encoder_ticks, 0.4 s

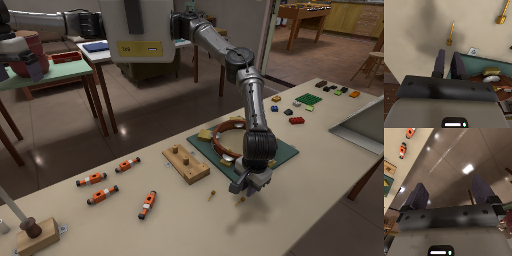R joints 106 50 -93 103 102 -97 54, 512 -258 351, 0 0 -100, 0 -100 0, 94. L joints 77 33 -102 38 99 -70 -48, 668 423 48, -1 0 -100, -79 -62 1, 17. Torso joints 311. Base. Camera 1088 254 574, -82 -1 -58, -1 100 0
3251,2614,994,3219,3208,946,2658,94,2924,2425,890,2475,3169,1249,1504,17,311,0,0,2048

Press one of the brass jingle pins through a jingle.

3251,2614,994,3219,3208,947,2658,94,2895,2404,902,2429,3168,1270,1481,16,311,0,0,2048
